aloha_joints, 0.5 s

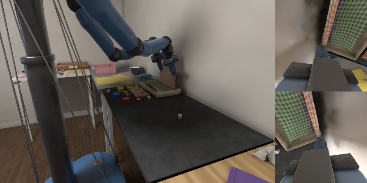R joints -32 44 55 -11 -82 -59, 665 96 916, 34 0 -94, 94 0 34, 2. L joints 8 28 83 2 -91 -97, 665 289 915, 34 0 -94, -94 0 -34, 2. Torso joints 687. Base. Camera 63 -845 1151, 31 89 -32, 94 -34 -1
[0.140, 0.489, 1.442, 0.043, -1.584, -1.698, 0.02, -0.550, 0.759, 0.967, -0.184, -1.426, -1.022, 0.02, 0.687, 0.000, 0.000, 0.000]

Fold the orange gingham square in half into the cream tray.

[0.140, 0.487, 1.434, 0.042, -1.573, -1.698, 0.00, -0.550, 0.759, 0.960, -0.184, -1.417, -1.020, 0.04, 0.687, 0.000, 0.000, 0.000]
